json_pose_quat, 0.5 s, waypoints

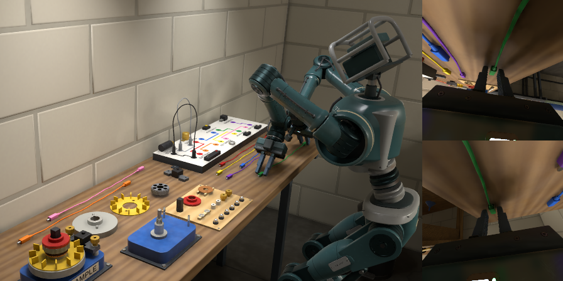R 305 -239 840, -4 -64 -77, 100 -6 -1, 21. L 329 173 836, 2 66 -75, -100 3 0, 21. Base. Camera -251 1676 1523, 44 -83 -34, -87 -49 6
{"right": {"position": [0.305, -0.239, 0.840], "rotation": [0.230, 0.683, 0.647, -0.249], "gripper": 0.021}, "left": {"position": [0.329, 0.173, 0.836], "rotation": [0.253, -0.651, 0.673, 0.245], "gripper": 0.021}, "base": [0.000, 0.000, 0.000]}

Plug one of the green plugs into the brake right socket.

{"right": {"position": [0.306, -0.239, 0.837], "gripper": 0.000}, "left": {"position": [0.329, 0.173, 0.829], "rotation": [0.252, -0.653, 0.673, 0.240], "gripper": 0.000}}
